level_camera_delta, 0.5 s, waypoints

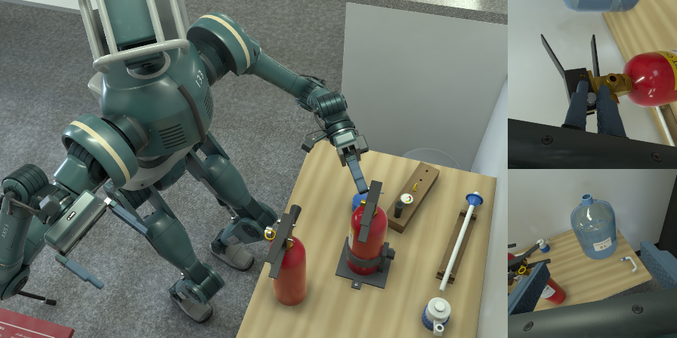R -314 834 452, 76 44 -47, -54 2 -84, 110. L 154 1010 693, 27 34 -90, 13 91 39, 12. Base. Camera 1321, -7 80 60, 100 9 0

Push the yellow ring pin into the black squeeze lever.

R502501499500500500500 L500500501499498499515 B500500500
